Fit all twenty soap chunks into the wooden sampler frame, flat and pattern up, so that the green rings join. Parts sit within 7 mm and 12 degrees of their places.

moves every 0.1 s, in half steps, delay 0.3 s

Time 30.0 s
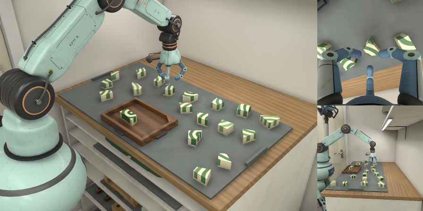C532 R509660559500600499520501598044t500470632i526515632m474515632e459554503

R500522500
R500510500
hold
hold
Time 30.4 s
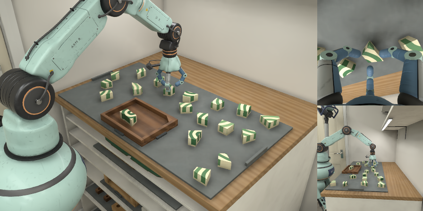C532 R509668559500600499520501598046t500469632i527515632m473515632e460558505

R500500500t500505500i495498500m505497500
R500502500t500511500i490494500m510494500
hold
R500500500500498500500t500504500i496498500m504498500
Rt500500499i498499499m502499499
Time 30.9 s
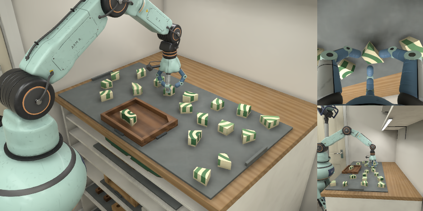C532 R509669559500600499520501598042t500471632i525515632m475514632e461558505

R500502500500500500500t500503497i494497496m506497496
Rt500506496i490494494m510494494
R500500500t500507496i489494493m511494493
R500494500
R500484500
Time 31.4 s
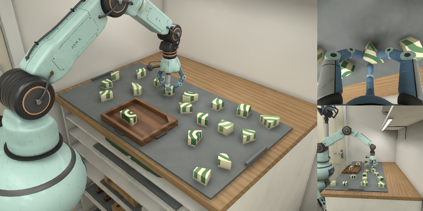C532 R509669559500600499519501598033t500475633i521512633m479512633e461558505

R500466500
R498452498500498500500i490494494
R489446485500490500500
R476450466500480500500
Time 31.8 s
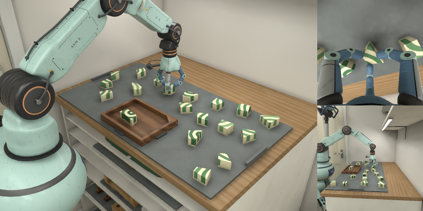C532 R509666559500600499519501598032t500475632i521512633m479511633e460557505

R458470439500464500500
R441490414500448500500
R432498400500440500500
R428500393498438500500
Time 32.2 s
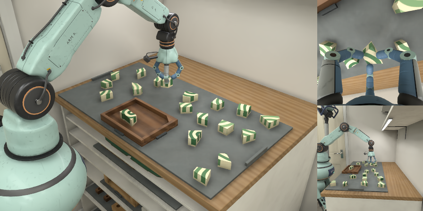C532 R505656554501600500508500600033t500475633i521512633m479511633e457549500

R426500393498436500500
R426500397498436502500
R426500393498434502500
R428500395498436500500
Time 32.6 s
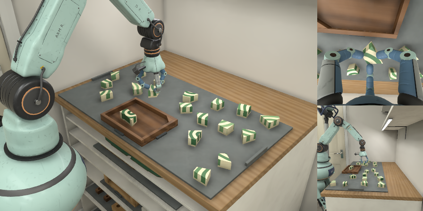C532 R490655532501600501464500593033t500475633i521512633m479511633e448533488

R430502398498438500500
R434502404496442502500
R452508431496456502500
R471516456498472500500
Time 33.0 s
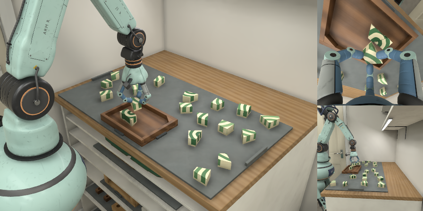C532 R476655512501600501428500569033t500475633i521512633m479511633e438523475

R487512479
hold
hold
R500500502
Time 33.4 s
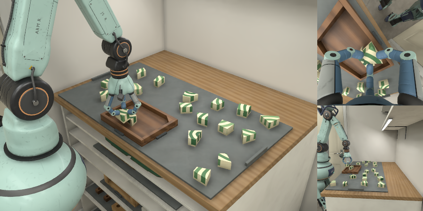C532 R464658495500600500408500540033t500475633i521512633m479511633e432519468

R500500502500496502500
R504500502502486504500
R508502502502478506500
R506504502502484504500
R504506502
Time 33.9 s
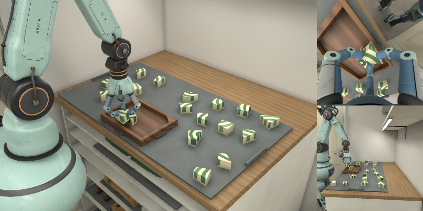C532 R464658495500600500408500539033t500475633i521512633m479511633e432519468

R500508500
R500510500
R500510502
R502510504
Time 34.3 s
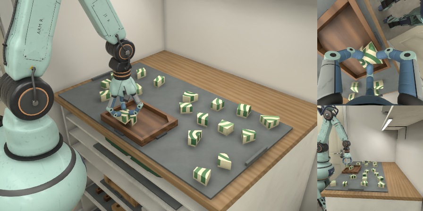C532 R465658496497600501404496529033t500475633i521512633m479511633e434520468

R502510502
R500510500
R500510500
R500510500
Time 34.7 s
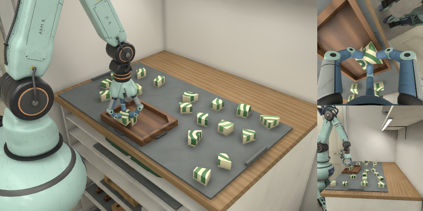C532 R465661496497600501404496529033t500475633i521512633m479511633e436521470

R500510500
R498510500i491493494
R498510498
R500510498
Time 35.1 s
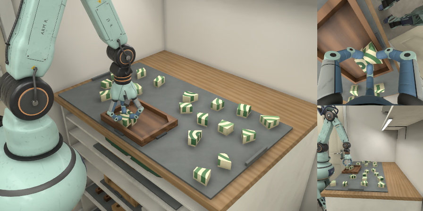C532 R466663496497600501404496529033t500475633i521512633m479511633e438522472

hold
R500502500
hold
hold
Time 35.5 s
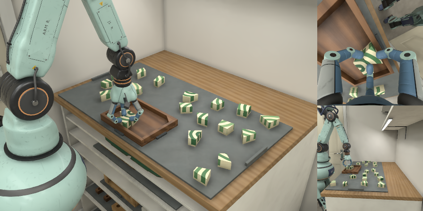C532 R465665496497600501405496530033t500475633i521512633m479511633e440523473

R500498500t500506497i492495496m509495495
Rt500503499i497498498m504498498
R500492500t500499500i501500500m499500500
R500486500t500497500i503501500m497501500
R500474500t500494500i505503500m495503500
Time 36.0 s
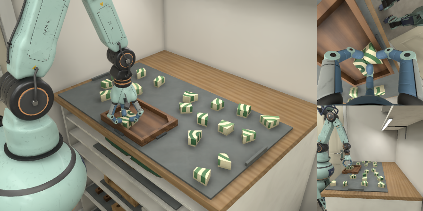C532 R465665496497600501405497529033t500475633i521512633m479511633e440523473

R502464500500502500500i505504500m494504500
R508466502500512500500m496503500
R517478509498528500500
R535490518498550502500
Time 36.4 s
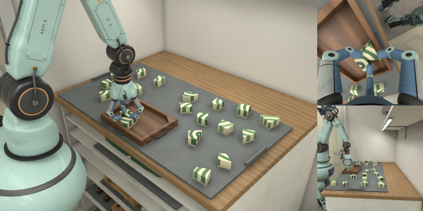C532 R465661496497600501405497530040t500471633i524513633m476513633e437521471

R551498525498572502500
R558500528498584500500
R560500530498588500500
R558500528498588500500
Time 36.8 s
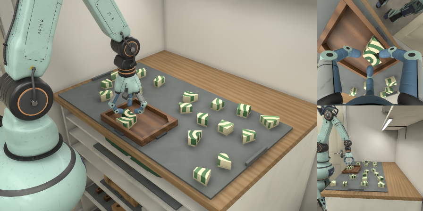C532 R471657499497600501417497555046t500469633i526515633m473515633e435520469

R560500530498590500500
R560500530498590500500
R560500530498590500500
R560500530498590500500
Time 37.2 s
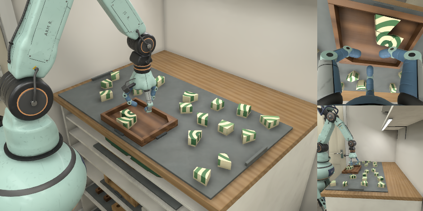C532 R484657505497600500469499595046t500469633i526515633m473515633e442524473

R560500530498588498500
R560500530500590498500
R560500530500590498500
R560500528500588500500
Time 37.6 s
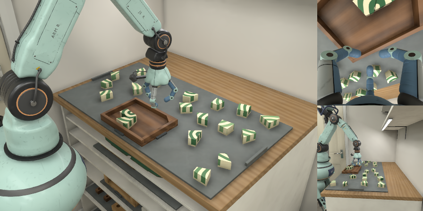C532 R497657512498600500535501593046t500469633i526515633m473515633e450529477

R560500528500588500500
R558500528500586498500
R552500527498580498500
R539508520500562498500
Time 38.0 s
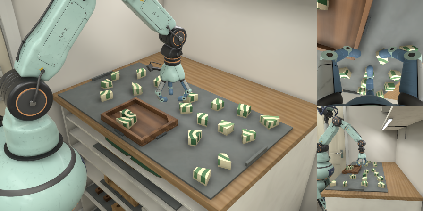C532 R511657518498600500586502550046t500469633i526515633m473515633e457536481

R525514514500538498500
R512510505500518498500
hold
R500498500
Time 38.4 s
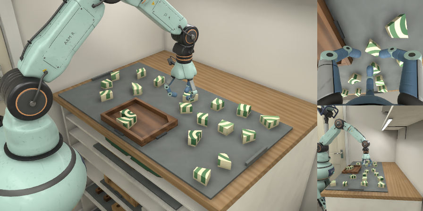C532 R521658523499600499600501500046t500469633i526515633m473515633e463542485

hold
R500502500
R500512500
R500524500
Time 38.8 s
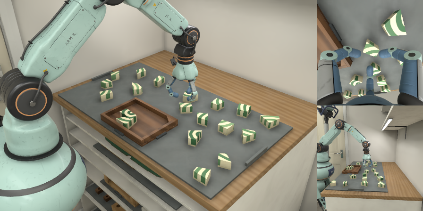C532 R522659523500600499600500496046t500469633i526515633m473515633e464544485

R500534500
R500540500
R500532500
R500522500
